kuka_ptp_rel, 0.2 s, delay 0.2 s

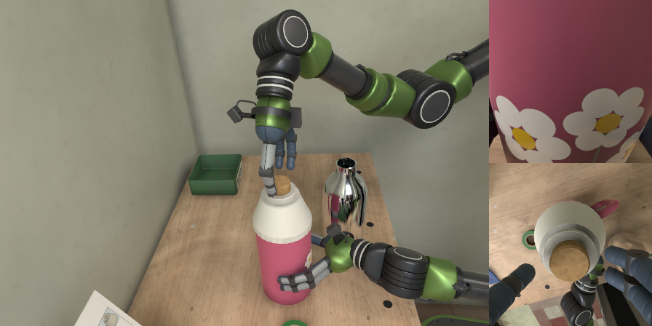R joints -33 65 63 30 -98 142, 632 208 306, 0 0 -100, -10 -99 0, 65, tips 0 -43 146, 12 40 147, -12 40 147. L joints 3 -10 109 64 -36 33, 630 207 79, 97 18 -18, 18 -98 0, 104, tips 0 59 146, 12 -62 147, -12 -62 147. Torso joints 618. Camera 507 735 686, 28 -79 -54, -96 -26 -11

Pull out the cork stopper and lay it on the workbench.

R: GRIP(30.3)
R: SET_thumb({thumb_x 0.0, thumb_y 6.9, thumb_z 0.1})
R: SET_index({index_x 0.0, index_y -6.1, index_z 0.1})
R: SET_middle({middle_x 0.0, middle_y -6.1, middle_z 0.1})
L: GRIP(89.5)
